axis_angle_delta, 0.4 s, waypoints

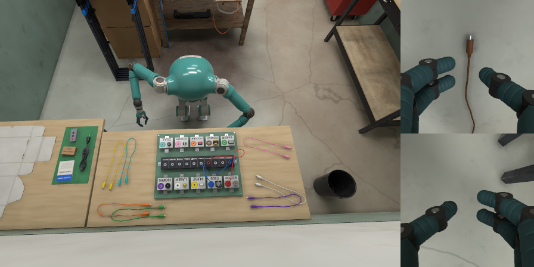R 280 -471 335, 45 0 -90, 59 -75 30, 21, tips 0 -20 146, 12 19 147, -12 18 146. L 422 265 119, 0 0 -100, -90 44 0, 26, tips 0 22 146, 12 -21 147, -12 -21 147. Base. Camera 1056 42 1951, -38 1 -93, 4 100 -1

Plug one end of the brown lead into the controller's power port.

right position: 0.0 0.0 0.0; rotation: -0.05 -0.88 -0.47 0.4; gripper: 2.0; thumb: 0.0 0.0 0.0; index: 0.0 0.0 0.0; middle: 0.0 0.0 0.0
left position: -0.2 0.0 -6.4; rotation: 0.25 -0.88 -0.40 0.7; gripper: 2.5; thumb: 0.0 0.0 0.0; index: 0.0 0.0 0.0; middle: 0.0 -0.1 0.0
base: 0.0 0.0 0.0
